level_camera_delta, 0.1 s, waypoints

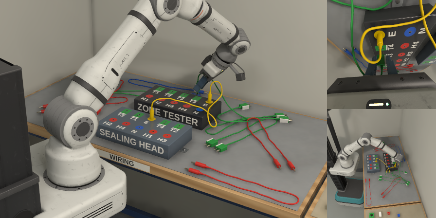R 139 707 1656, -48 83 28, -51 -1 -86, 24. Base. Camera 805, 1 43 90, 100 -2 0

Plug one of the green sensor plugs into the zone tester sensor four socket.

R499511499501501500476 B500500500
